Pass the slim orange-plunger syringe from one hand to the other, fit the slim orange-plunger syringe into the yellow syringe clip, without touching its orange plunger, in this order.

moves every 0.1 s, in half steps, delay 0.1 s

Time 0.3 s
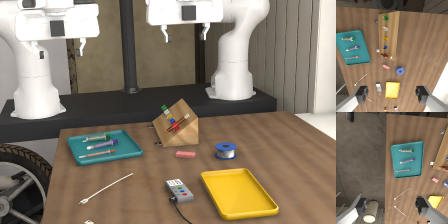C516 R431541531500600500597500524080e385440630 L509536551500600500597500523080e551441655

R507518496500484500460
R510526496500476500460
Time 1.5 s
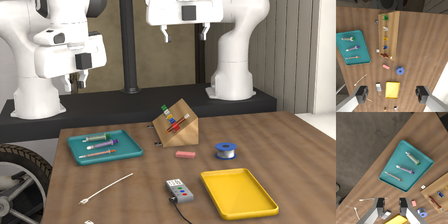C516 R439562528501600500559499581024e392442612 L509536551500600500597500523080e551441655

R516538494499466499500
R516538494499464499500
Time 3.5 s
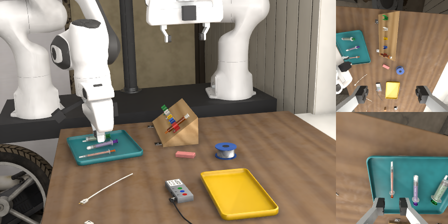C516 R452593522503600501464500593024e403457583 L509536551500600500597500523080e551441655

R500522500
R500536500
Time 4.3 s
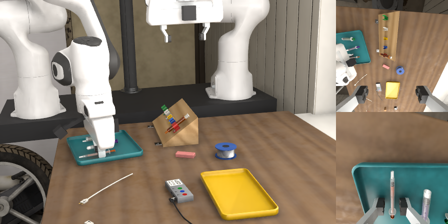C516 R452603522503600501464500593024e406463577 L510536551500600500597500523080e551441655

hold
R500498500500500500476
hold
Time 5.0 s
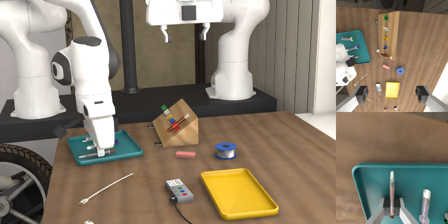C516 R452603522503600501464500593005e406463577 L509536551500600500597500523080e551441655

hold
R500490500 L499500499501498501500
R500474500 L499502496504496507500
R506450500503502497500 L499506493508492515500
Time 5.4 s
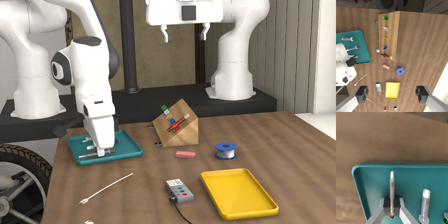C516 R452601522503600501464500593005e405462579 L509536551499600501597501524080e551442654

R513426502510504494500 L501508489512488519500
R520418504518506487500 L498510486516486524500
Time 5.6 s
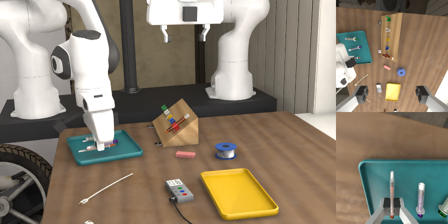C516 R453597522504600501464500593005e404460580 L509536550494600503596505526080e551442653

R528424507525510480500 L495508483517484528460
R535436509530512476500 L495510483518484529460
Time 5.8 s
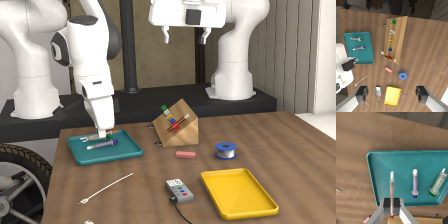C516 R455588523508599507466496594005e400456584 L509537549486599508594511532080e551442651

R536442508527512473500 L498510483518484529460
R536448508522510470500 L497510484517484528460
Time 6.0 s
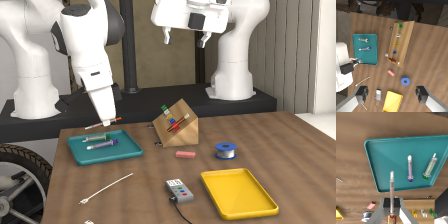C516 R459579524519596519471487595005e396453586 L508539546471595514589521540063e551444645

R535452506518510466500 L495510483517484528474
R532454506512510462500e485490513 L497508481518484529500
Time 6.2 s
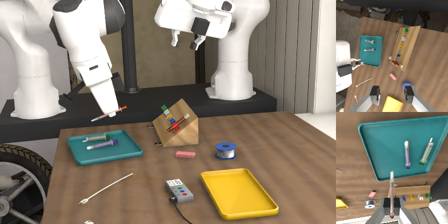C516 R462575525528593523472485595005e395453586 L508540545463591517585526545034e551444643

R531458505505510461500 L500510482518484529500
R529460506501508462500 L498510483518482529500
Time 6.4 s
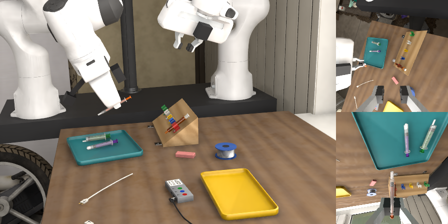C516 R466570525541587526474484595005e393452588 L507540543453586521579531552026e551446640

R527462503498508462500 L495510483518482529500
R527464503496508463500 L498508483518484529500
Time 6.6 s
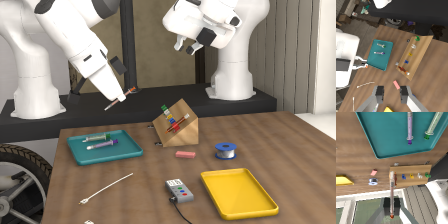C516 R470565526557579524475489596005e391450590 L507542541440576523570537561026e552448634

R525466504495508461500 L498508483518484529500
R522466504494508463500 L497508481517484528500
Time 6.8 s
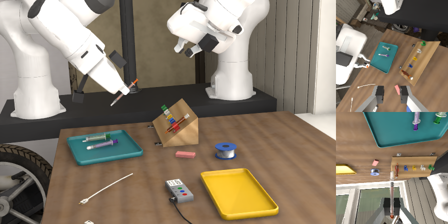C516 R472562526565573521476493597005e390449591 L507542539433570524564539566026e553449632

R520468501491508463500 L497510481517484528500
R523468501491506463500 L500508482518484529500
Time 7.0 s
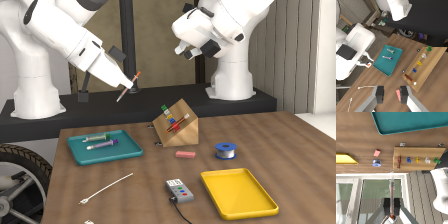C516 R474558527575564517479499598005e389449592 L506543537425561524556541572026e554451628

R521468503491506463500 L500508482518482529500
R521468503492508464500 L500510482518482529500
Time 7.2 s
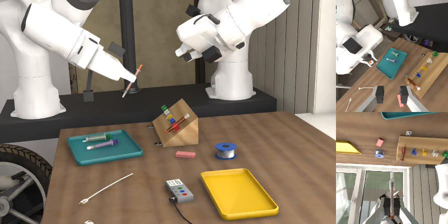C516 R478554527586550511482508598005e388448593 L506544534415548522544541580026e555455623

R521466503491508463500 L498508483518484529500
R520468501491506463500 L498510480518484529500
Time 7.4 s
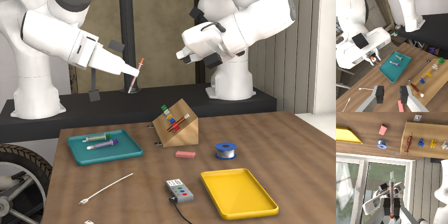C516 R480550528592539507487513598005e387448593 L506545533409537519534540585026e557457619

R518468502491506463500 L498508480518484529500
R520470504492506464500 L497506481517482528500
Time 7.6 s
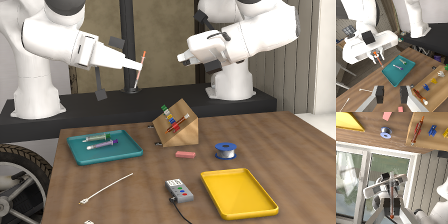C516 R482547527596529504490518598005e387448593 L506546531406529517527537589026e558459618

R518472502493506466500 L495508483517482528500
R513478502494506473500 L478508485515484526500
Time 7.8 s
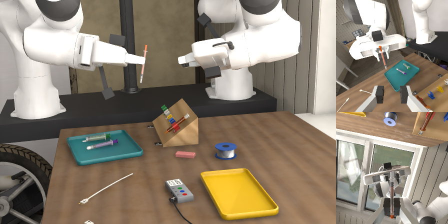C516 R484544528599516501496522597005e386449592 L506547529402518512518534592026e559461615

R510484502495504480500 L458508486513488523500
R505490503498500489500 L448504493509492516500
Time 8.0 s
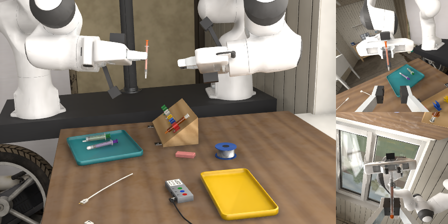C516 R485541528600506498501525597005e385450590 L504548527400507507509529595026e560464612

R500498500499500496500 L455502497
L473500500
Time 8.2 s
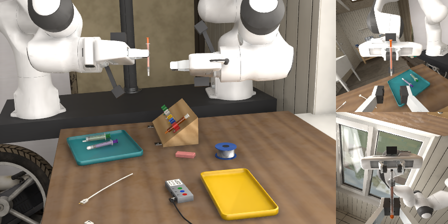C516 R486540528600501497502526597005e384450589 L498548526400500504504526596026e559466611

hold
R500500500 L499500501
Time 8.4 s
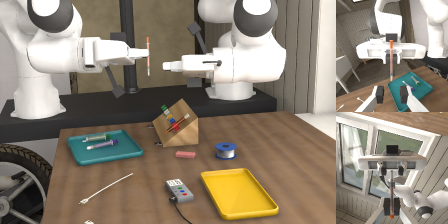C516 R486540528600500497503526596005e384450589 L495548526400500503503526597026e558466610

hold
hold
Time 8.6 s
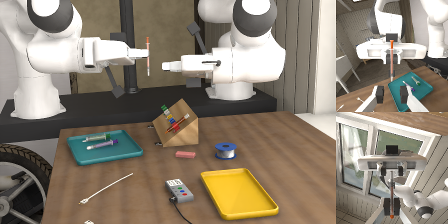C516 R486540528600500497503526596005e384450589 L494548526400500503503526597026e558466610

hold
L486500499
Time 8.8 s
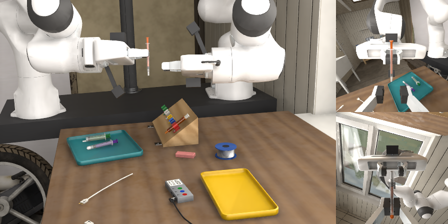C516 R486540528600500497503526596005e384450589 L494548526400500503503526597026e558466610

L473500500
L459498502
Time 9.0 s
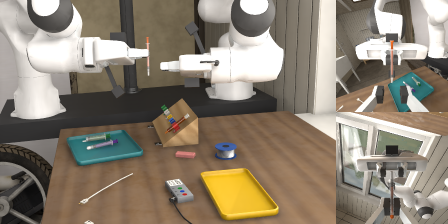C516 R486540528600500497503526596005e384450589 L491548526400500503503526597026e557466610

R500500500 L459498502
L466500501
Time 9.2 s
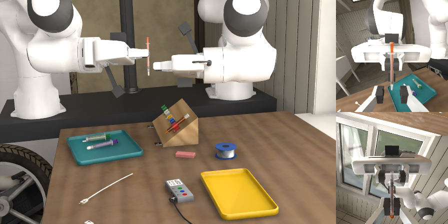C516 R486540528600500497503526596005e384450589 L488548526400500504503526597026e556466610

L480500499
L490500501
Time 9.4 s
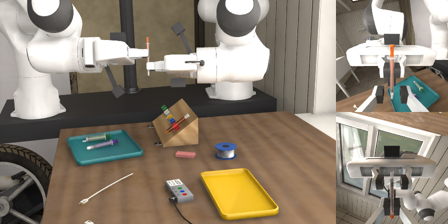C516 R486540528600500497503526596005e384450589 L484548526400500503503526597026e555466610

hold
hold
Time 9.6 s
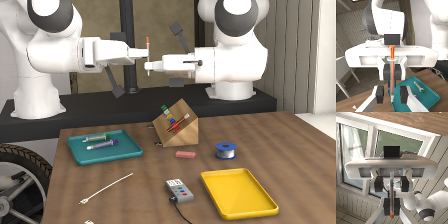C516 R486540528600500497503526596005e384450589 L484548526400500503503526597026e555466610

L501500499499498499474
hold
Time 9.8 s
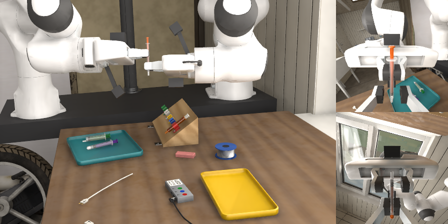C516 R486540528600500497503526596005e384450589 L484548526400500503503526596026e555466610

L500500500500500500500
hold
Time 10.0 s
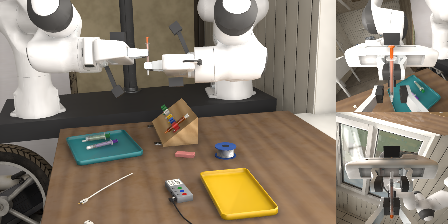C516 R486540528600500497503526596005e384450589 L484548526400501503503526596011e555466610

hold
hold
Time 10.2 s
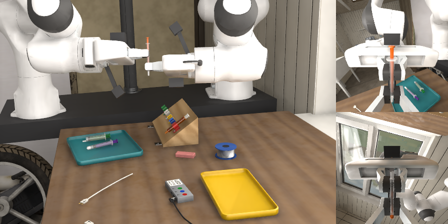C516 R486540528600500497503526596005e384450589 L484548526400500503503526596005e555466610

hold
hold
R500500500500500500535
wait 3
